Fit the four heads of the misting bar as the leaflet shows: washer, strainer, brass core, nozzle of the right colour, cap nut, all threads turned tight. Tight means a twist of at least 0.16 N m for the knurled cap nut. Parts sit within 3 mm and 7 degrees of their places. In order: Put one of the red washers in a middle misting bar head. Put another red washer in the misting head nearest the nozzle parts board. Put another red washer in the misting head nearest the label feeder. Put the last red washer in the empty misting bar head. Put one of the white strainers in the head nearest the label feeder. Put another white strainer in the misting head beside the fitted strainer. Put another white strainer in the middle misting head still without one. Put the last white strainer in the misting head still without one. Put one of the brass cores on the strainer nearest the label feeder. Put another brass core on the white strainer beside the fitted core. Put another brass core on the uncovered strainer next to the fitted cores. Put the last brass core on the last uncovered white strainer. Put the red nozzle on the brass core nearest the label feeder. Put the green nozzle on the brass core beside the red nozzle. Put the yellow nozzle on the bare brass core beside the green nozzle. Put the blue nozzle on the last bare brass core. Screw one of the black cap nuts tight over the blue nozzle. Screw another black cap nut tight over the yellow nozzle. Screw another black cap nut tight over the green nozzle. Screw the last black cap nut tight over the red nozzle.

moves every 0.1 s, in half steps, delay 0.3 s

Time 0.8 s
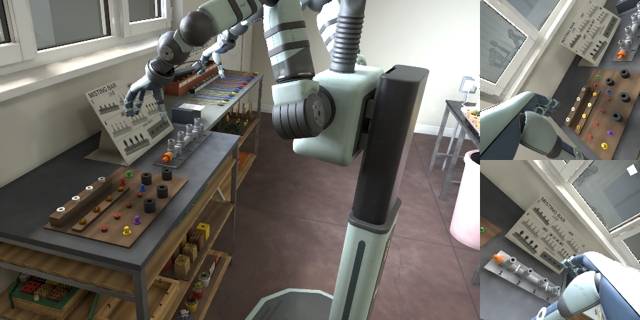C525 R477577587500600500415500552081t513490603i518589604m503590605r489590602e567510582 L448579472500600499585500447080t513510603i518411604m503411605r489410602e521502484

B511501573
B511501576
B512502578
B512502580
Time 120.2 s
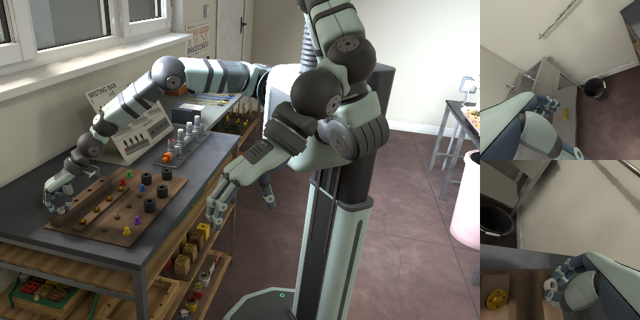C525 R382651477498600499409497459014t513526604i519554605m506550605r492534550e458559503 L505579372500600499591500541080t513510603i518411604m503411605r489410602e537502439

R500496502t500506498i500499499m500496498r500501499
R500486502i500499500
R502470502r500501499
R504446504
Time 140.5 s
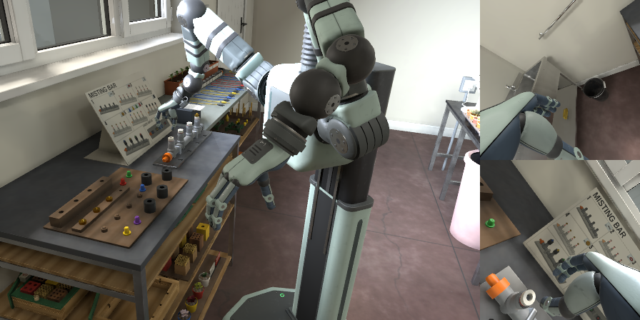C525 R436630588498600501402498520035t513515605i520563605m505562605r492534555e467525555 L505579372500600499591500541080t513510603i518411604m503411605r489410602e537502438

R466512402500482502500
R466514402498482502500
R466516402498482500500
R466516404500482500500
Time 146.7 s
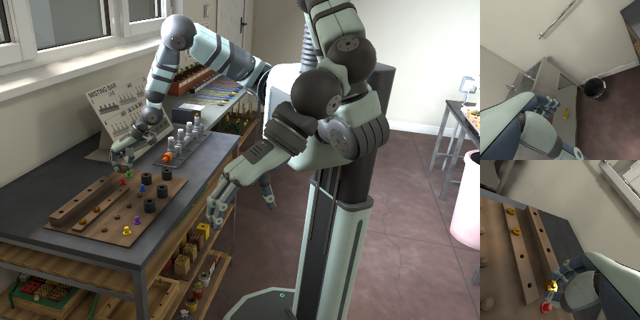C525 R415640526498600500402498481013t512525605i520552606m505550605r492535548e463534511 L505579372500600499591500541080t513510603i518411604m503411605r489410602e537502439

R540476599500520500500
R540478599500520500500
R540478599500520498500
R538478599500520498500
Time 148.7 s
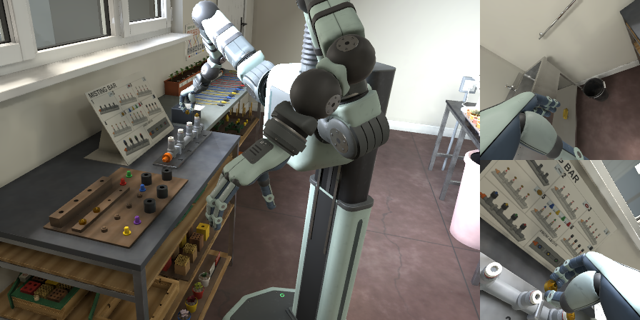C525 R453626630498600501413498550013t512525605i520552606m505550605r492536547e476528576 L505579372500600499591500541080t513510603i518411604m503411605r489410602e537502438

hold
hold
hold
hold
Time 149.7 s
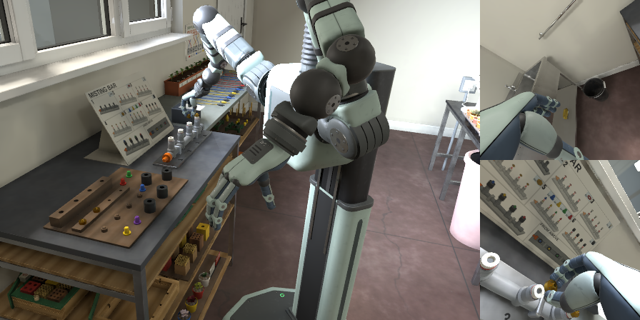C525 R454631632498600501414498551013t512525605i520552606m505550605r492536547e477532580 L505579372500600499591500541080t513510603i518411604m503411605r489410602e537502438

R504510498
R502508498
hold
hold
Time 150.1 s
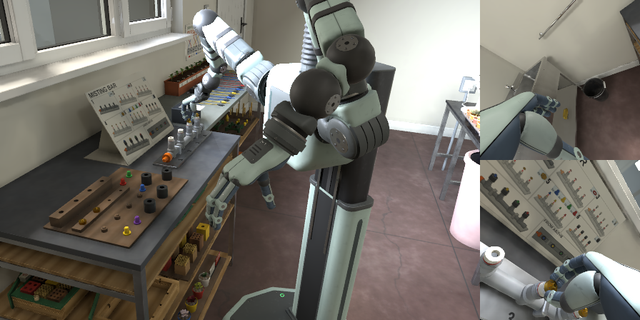C525 R454636632498600501414498551013t512525605i520552606m505550605r492536547e476535582 L505579372500600499591500541080t513510603i518411604m503411605r489410602e537502438

hold
R504502500500498500500t502509497i499494498m500496498
Rt501503499i500498499m500499499
R504500500500498500500t500499500i500501500m500501500
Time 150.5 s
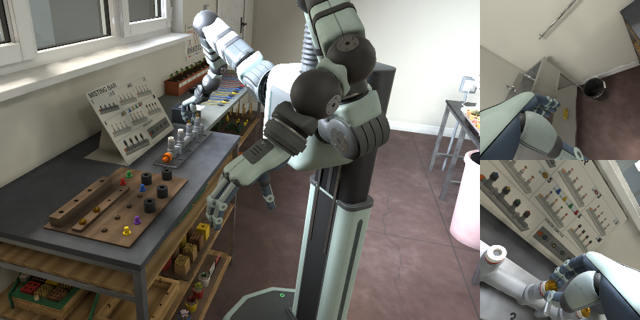C525 R454637631498600501414498551013t512525605i520552606m505550605r492536547e476536583 L505579372500600499591500541080t513510603i518411604m503411605r489410602e537502438

hold
Rt500499500i500501500m500501500
Rt500499500i500501500m500501500
Rt500497500i500503500m500504500
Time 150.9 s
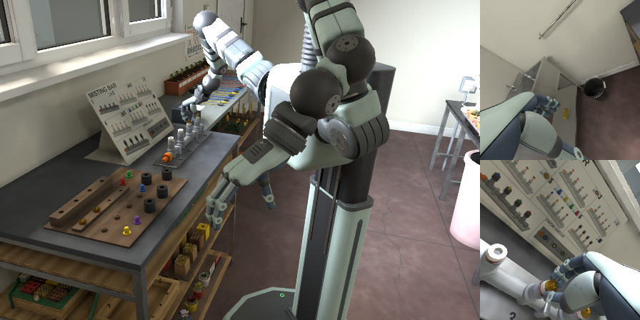C525 R454637632498600501413498549015t512524605i520553606m505551605r492536547e477536583 L505579372500600499591500541080t513510603i518411604m503411605r489410602e537502438

Rt500494500i499507500m500508500r500499502
Rt500492500i499509500m500510500r500499504
Rt500495500r500499504
Rr500499505
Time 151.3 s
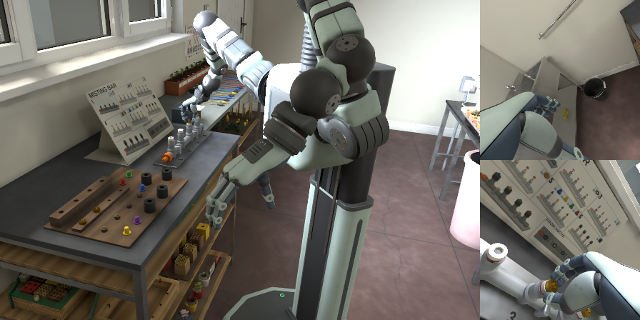C525 R454637632498600501413498549020t512522605i520555606m505554605r492536547e477536583 L505579372500600499591500541080t513510603i518411604m503411605r489410602e537502438

Rr500499504
R502496498r500499503
R502484498r500500502
R500470494
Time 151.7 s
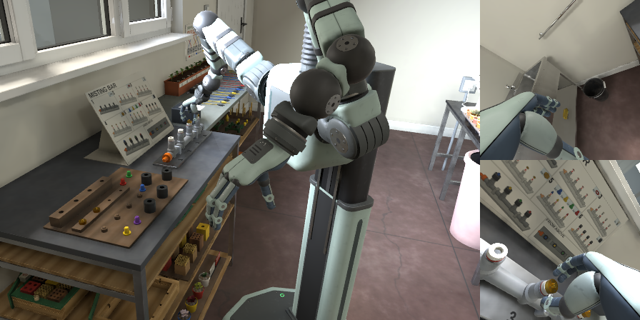C525 R454637632498600501413498549034t512516605i520563606m505562605r492534553e477536583 L505579372500600499591500541080t513510603i518411604m503411605r489410602e537502438

R492460475500496500500i500499500
R486458453500490500500
R476474430500486500500
R469492410500484500500
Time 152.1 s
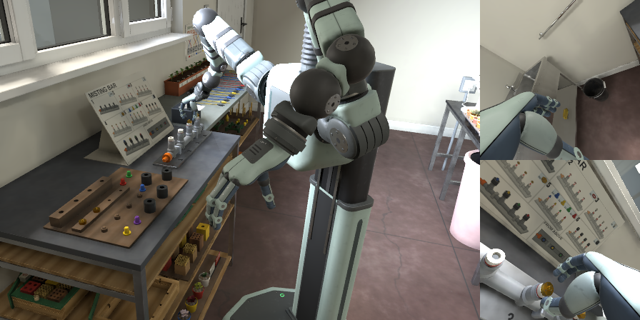C525 R453633630498600501413498549035t512516605i519563606m505562605r492534555e476534581 L505579373500600499591500541080t513510603i518411604m503411605r489410602e537502438

R468502404500484500500
R468502404500482500500
R468502406498482500500
R466502404498482500500
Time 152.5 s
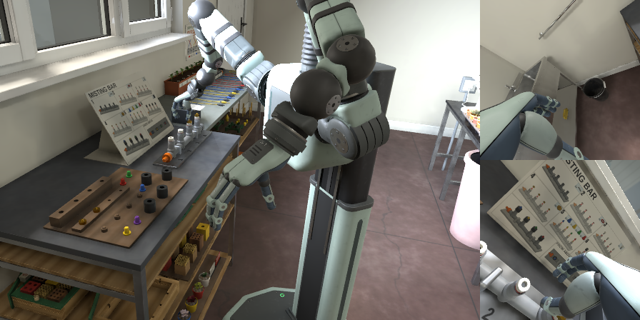C525 R447629614498600501408498539034t512516605i519562606m505562605r492534555e474527571 L505579372500600499591500541080t513510603i518411604m503411605r489410602e537502438

R466504404500482500500
R468504404500484500500
R468506404500484500500e481500433
R468508404500482500500e482504431
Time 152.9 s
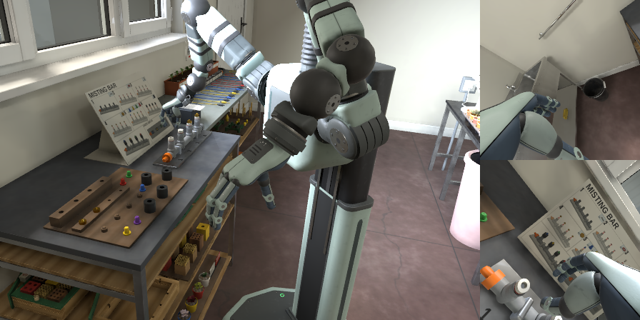C525 R440630593498600501403498526034t512516605i519562606m505562605r492534555e470524560 L505579372500600499591500541080t513510603i518411604m503411605r489410602e537502438

R468508404498482500500e486506431
R466508406498482500500
R466510406500482500500
R468512406500482500500
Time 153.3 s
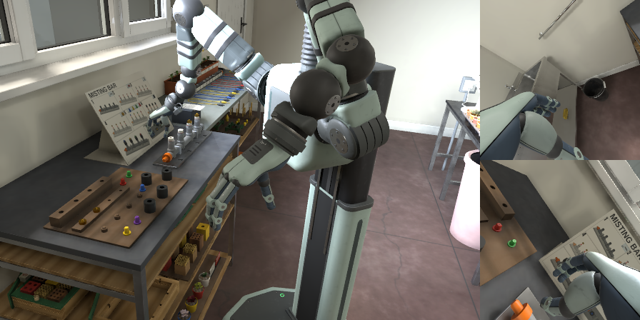C525 R432632571498600501401498513034t512516605i519562606m505562605r492534555e466523546 L505579372500600499591500541080t513510603i518411604m503411605r489410602e537502438

R468512404500482502500
R466512406500484502500
R466512406498484500500
R468512406498482500500
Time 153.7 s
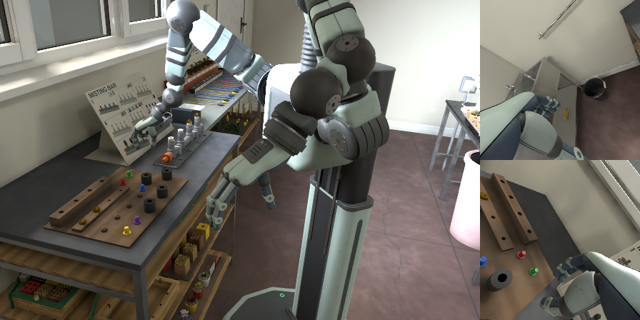C525 R425634550498600500400498499034t512516605i519562606m505562605r492534555e464525530 L505579372500600499591500541080t513510603i518411604m503411605r489410602e537502439

R468514406500482500500
R468514406500482500500
R466512406500482500500
R467512408500484500500
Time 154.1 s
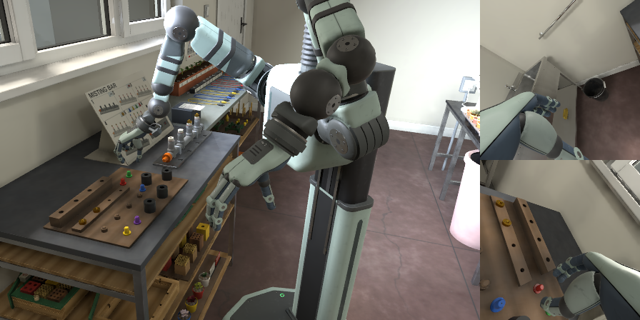C525 R417637529498600500401498486034t512516605i519562606m505562605r492534555e465529516 L505579372500600499591500541080t513510603i518411604m503411605r489410602e537502439

R469514410500484502500
R469514412500484502500
R472512420498484500500
R479516433498486500500
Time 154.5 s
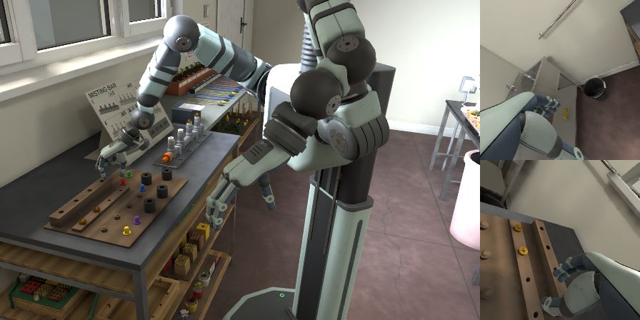C525 R409641508499600500404499473034t512516605i519562606m505562605r492534555e466534505 L505579372500600499591500541080t513510603i518411604m503411605r489410602e537502439

R486526455500490500500
R492530475e491538485
R495526490
R500518498
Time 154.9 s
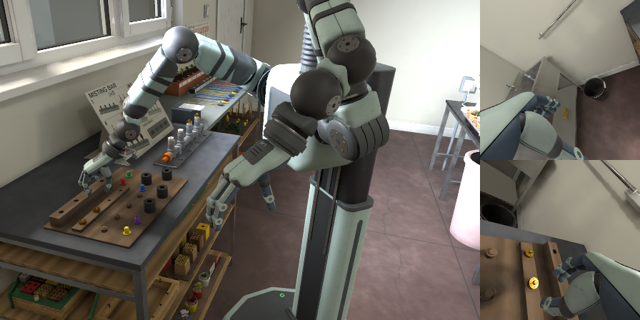C525 R403645491498600499407498463034t512516605i519562606m505562605r492534555e466540500 L505579372500600499591500541080t513510603i518411604m503411605r489410602e537502439

R502508502
hold
hold
hold
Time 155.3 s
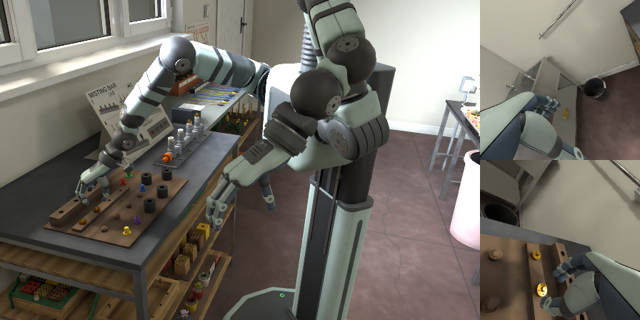C525 R402650489499600499408499462034t512516605i519562606m505562605r492534555e465545497 L505579372500600499591500541080t513510603i518411604m503411605r489410602e537502439

R500510500t501503500i500496500m500498500
R500522500i500498500
R502526502t501506499i500496499m500498499
R502524502t500502500m500499500
R502518502500498502500
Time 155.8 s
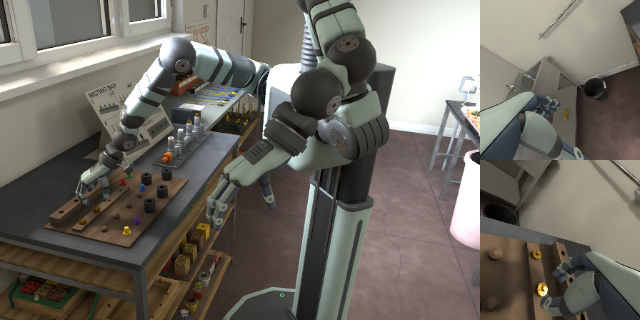C525 R402651489499600499407498462033t512516605i519562606m505562605r492534555e464546497 L505579372500600499591500541080t513510603i518411604m503411605r489410602e537502439

R502512502t500503500i500498500m500498500
Rt500501500i501500500m500499500
Rt500502500i500501500
Rt500506499i500498500m500498500r500500499
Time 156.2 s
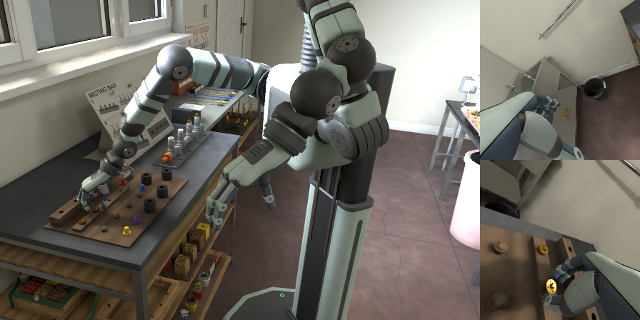C525 R402656489498600499408498461027t513520604i519558605m505560605r492534555e463551497 L505579372500600499591500541080t513510603i518411604m503411605r489410602e537502439

Rt501511498i499496500m500496499r500500497
Rt501509498i500497499
R500502500500498500500t501511497i500496499m500496499
R500500500498496500500t501509498i500496499m500496499r500500498
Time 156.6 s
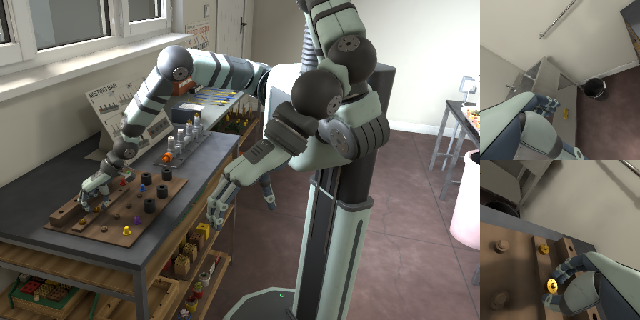C525 R402657489498600500408498461026t513520605i520557605m505559605r492534555e463551497 L505579372500600499591500541080t513510603i518411604m503411605r489410602e537502439

Rt501507498r500500498
Rt501507498i499495499r500500498
Rt501508498m500498500r500500498
Ri499495499r500500498
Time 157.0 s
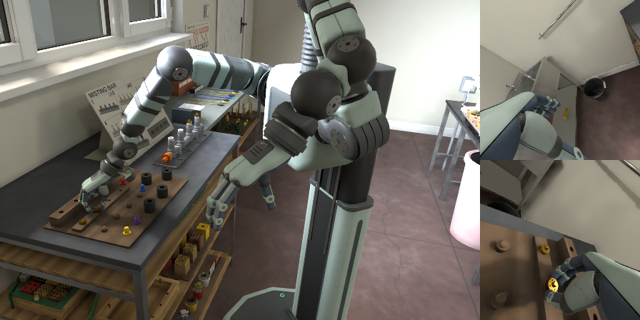C525 R402657489498600499408498460015t513526603i520555605m505554604r492534552e462551498 L505579372500600499591500541080t513510603i518411604m503411605r489410602e537502438

Rr500501498
Rt501509498i500495499r500501498
R502498502i500494499
Rr500501499
R500498500t501509498i499493498m500497499
hold
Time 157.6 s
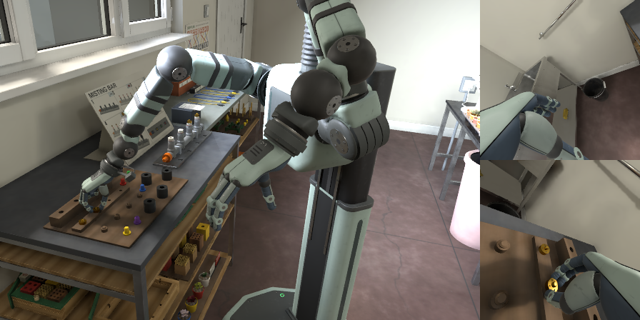C525 R402657489498600499409498460014t513526604i520554605m505552604r492535548e462551498 L505579372500600499591500541080t513510603i518411604m503411605r489410602e537502439

hold
R502498502
R504498504
hold
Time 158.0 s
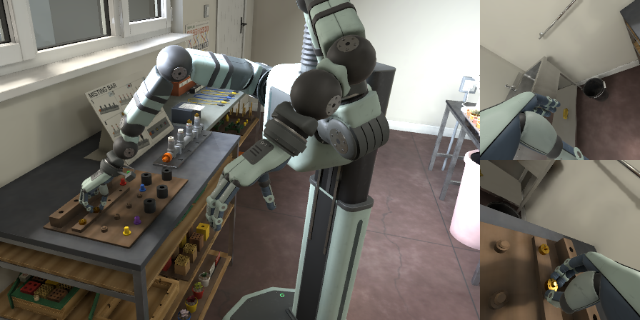C525 R402657489498600499409498460014t512526604i520554605m505552604r492536547e462551498 L505579372500600499591500541080t513510603i518411604m503411605r489410602e537502439

R502498502
R502486502t502510497
R502470502
R507450511500502500500
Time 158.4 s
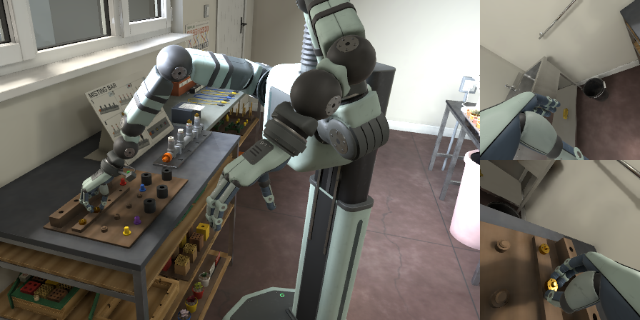C525 R403657489498600499409498460014t512527604i520554605m505552604r492536547e462551498 L505579372500600499591500541080t513510603i518411604m503411605r489410602e537502439

R512436529500506500500
R523444556500512500500
R533458582500516500500
R536468593500518500500
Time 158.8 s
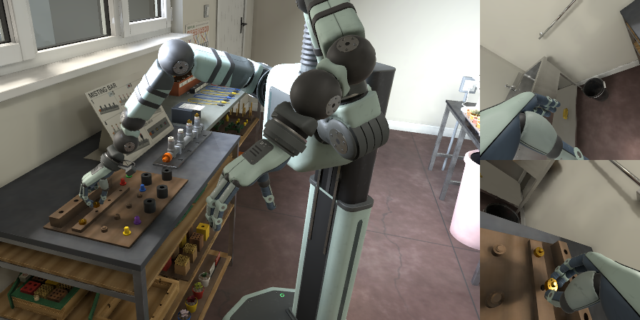C525 R403651490498600499408498460013t512527604i520554605m505552604r492536547e464545498 L505579372500600499591500541080t513510603i518411604m503411605r489410602e537502439

R536472595500518498500
R536472595500518498500e501470534
R538472595500518500500
R538472593500518500500
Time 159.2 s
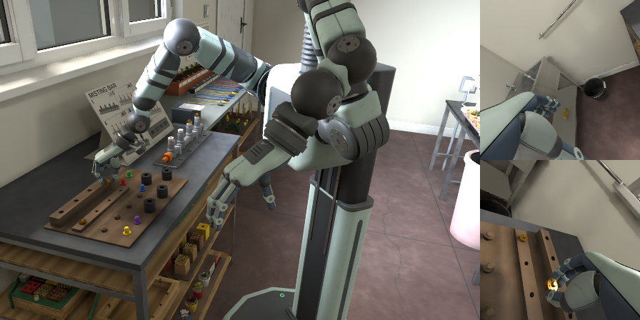C525 R409640506497600499404497471013t512527604i520554605m505552604r492536547e467534503 L505579372500600499591500541080t513510603i518411604m503411605r489410602e537502439

R538472595500520500500t503510497
R538476595500520500500
R536478597502518500500
R536478595502518500500
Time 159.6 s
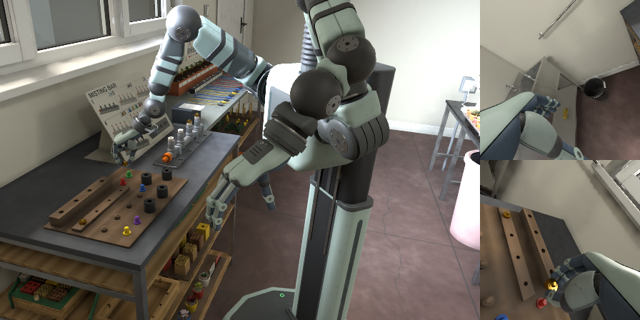C525 R417634527498600499401498484013t512527604i520554605m505552604r492536547e467527513 L505579372500600499591500541080t513510603i518411604m503411605r489410602e537502438

R538480595500518500500
R540484597500520498500
R540486597500520498500
R538488597500518500500
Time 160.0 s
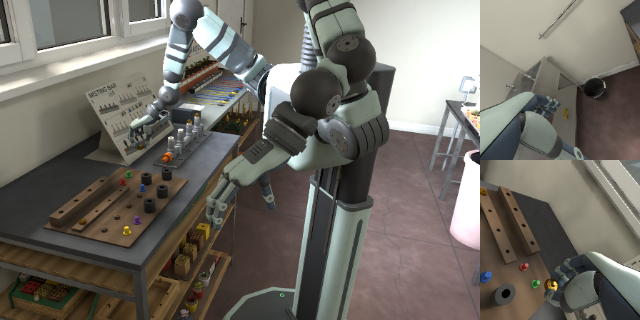C525 R425629548498600500400498499013t514527604i520554605m505552604r492536547e467522526 L505579372500600499591500541080t513510603i518411604m503411605r489410602e537502438

R538490597500518500500
R538490595502520500500
R540490595502520500500
R540490595500518500500
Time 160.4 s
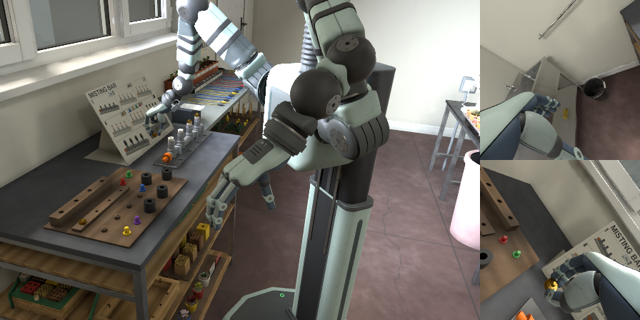C525 R433627570498600500401498514013t514527604i520554605m505552604r492536547e470519543 L505579372500600499591500541080t513510603i518411604m503411605r489410602e537502438

R538490593500518500500
R535492584502518500500
R530496572502516500500
R522510552500510500500
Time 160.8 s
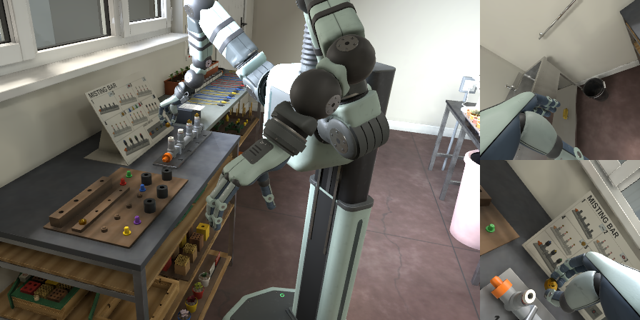C525 R441625591498600500404498528013t514527604i520554605m505552604r492536547e473519557 L505579372500600499591500541080t513510603i518411604m503411605r489410602e537502438

R515522535500506502500
R510522519502504502500
R506518506502502500500
R504508500
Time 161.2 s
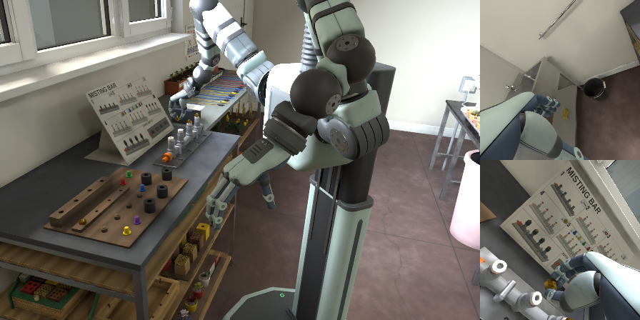C525 R447625607499600500408499538013t514527604i520554605m505552604r492536547e476521566 L505579372500600499591500541080t513510603i518411604m503411605r489410602e537502438

hold
hold
hold
hold
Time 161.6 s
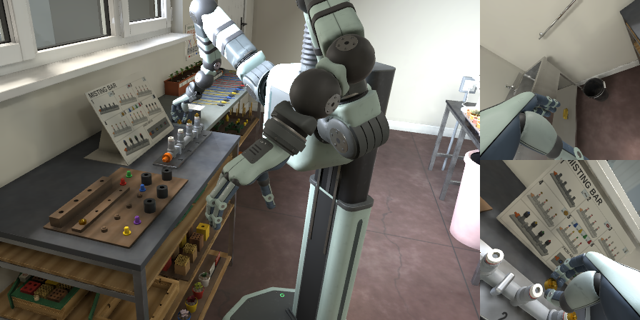C525 R448629610498600501408498540013t514527604i520554605m505552604r492536547e475524570 L505579372500600499591500541080t513510603i518411604m503411605r489410602e537502438

hold
R502498498
Ri498492498
R502498498
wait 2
R504506500t500506498i499494498m500501500r500501499
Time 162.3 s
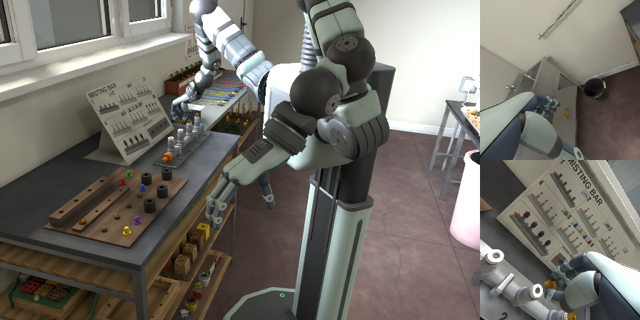C525 R448629610498600501408498540013t514527604i520554605m505552604r492536547e475524570 L505579372500600499591500541080t513510603i518411604m503411605r489410602e537502438

R506514500
R506520500
R506522500m500499500r500500501
R504520500
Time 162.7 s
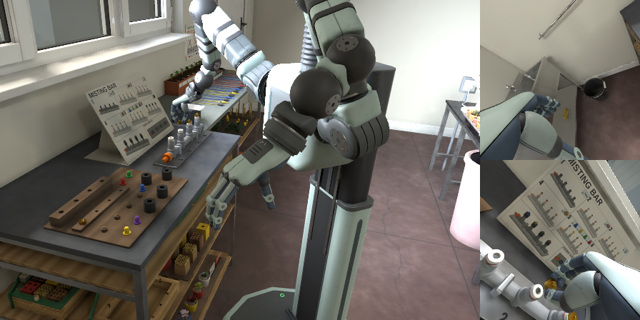C525 R448630610498600501408498540014t514527604i520554605m505552604r492536547e475525570 L505579372500600499591500541080t513510603i518411604m503411605r489410602e537502438

R504516498
R504510498
R504506500t502507498r500500499
R502504500
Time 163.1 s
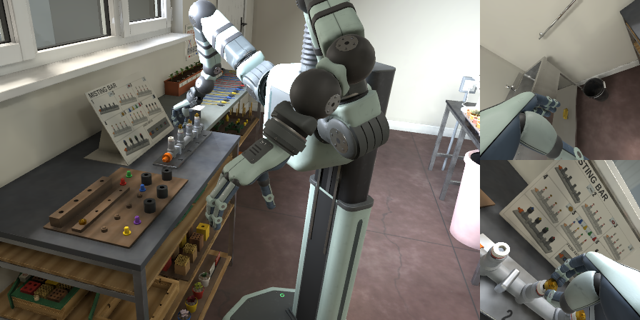C525 R448635610498600501408498540014t513526604i519554605m505552604r492537547e474528573 L505579372500600499591500541080t513510603i518411604m503411605r489410602e537502438

hold
Rt501509498i499494498m500498499
Rt501510497i499493498
Rt501507498i499495499
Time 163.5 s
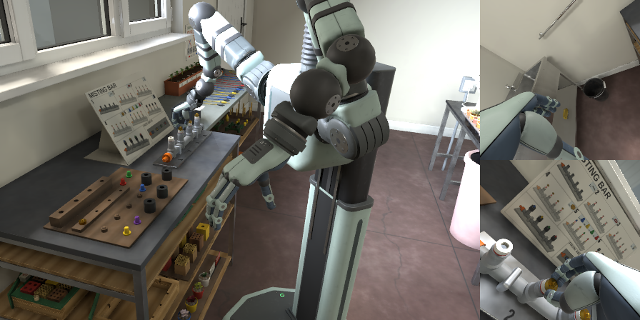C525 R448637610498600501408498540014t513526604i519554605m505552604r492537547e474529574 L505579372500600499591500541080t513510603i518411604m503411605r489410602e537502438

R504500500498498500500t501502500i500498500m500499500
R504500500498496500500t500499500i500501500m500501500
R502500500500498500500
Rt500499500i500501500m500502501
R502498498t500499500i500501500
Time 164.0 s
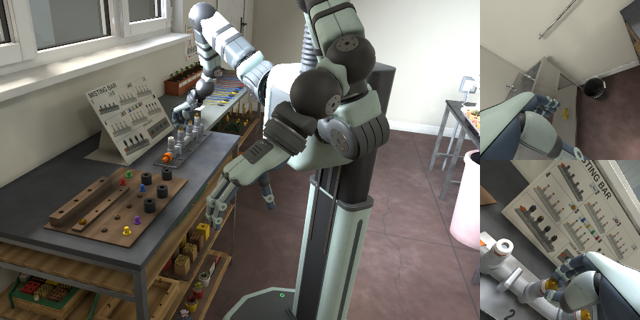C525 R448637610498600501408498539015t513526604i520555605m505552604r492537547e474529575 L505579372500600499591500541080t513510603i518411604m503411605r489410602e537502438

Rt500497500i500503500m500504500
Rt500493500i500507500m500508500r500499502
Rt500493500i500506500r500498505
Rt500494500m500506501r500498506
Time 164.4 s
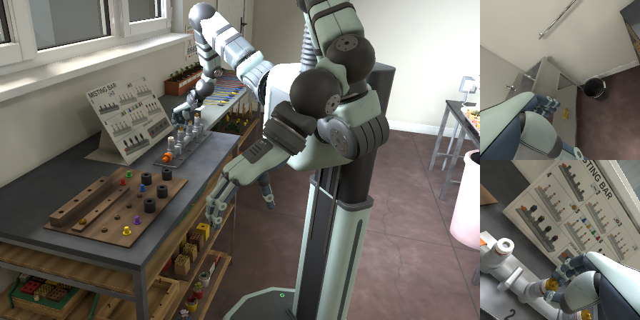C525 R448637610498600501408498539018t513524604i520556605m505554605r492537547e474530575 L505579372500600499591500541080t513510603i518411604m503411605r489410602e537502438

Rr500498506
R502496500r500499504
R502486498
R502472496
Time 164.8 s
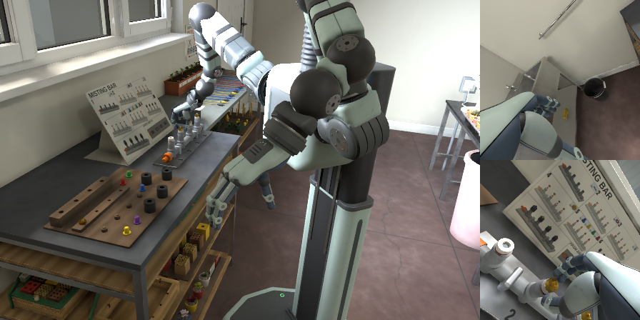C525 R448637610498600501408498539032t513517604i520562605m505562605r492534552e474530575 L505579372500600499591500541080t513510603i518411604m503411605r489410602e537502438

R494462476500496500500r500500501
R484458453500490500500
R476472428500486500500
R469492410500484500500
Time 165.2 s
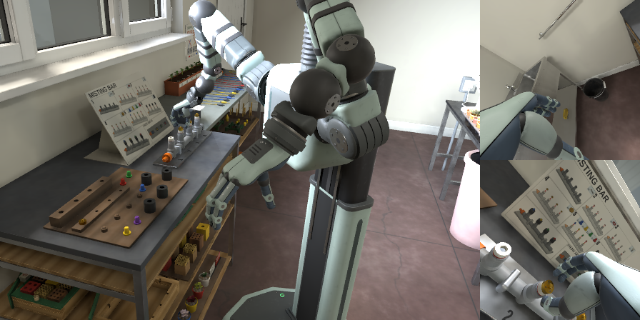C525 R448633609498600501408498538034t513516604i520562605m505562605r492534555e474528573 L505579373500600499591500541080t513510603i518411604m503411605r489410602e537502438

R464504403500482500500
R466506404500482500500
R466506402498482500500
R466508402498482500500e478504431
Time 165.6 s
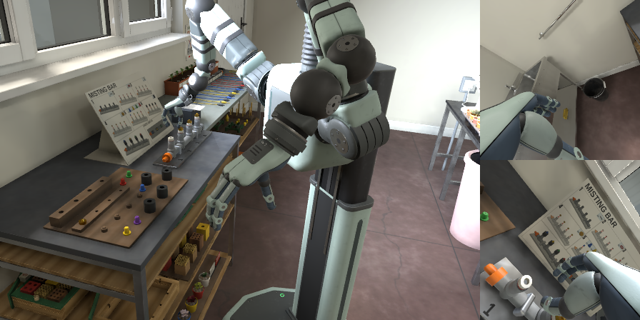C525 R442629592498600501404498528034t513516604i520562605m505562605r492534555e473521562 L505579372500600499591500541080t513510603i518411604m503411605r489410602e537502438

R466508400500482500500
R466510400500482502500
R466510402500482502500
R466510404500482500500
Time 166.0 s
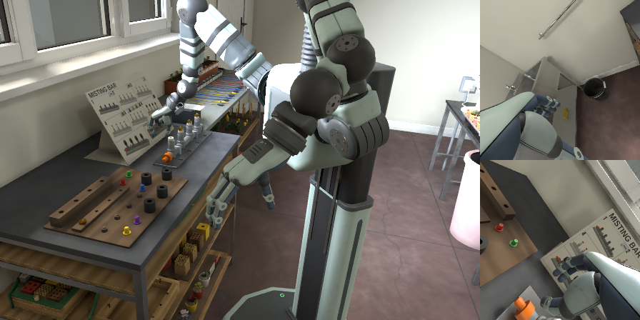C525 R434631570498600500401498514034t513516604i520562605m505562605r492534555e469521548 L505579372500600499591500541080t513510603i518411604m503411605r489410602e537502439

R464510405498482500500
R466512402498482500500
R466512402500482500500
R466512404500482500500
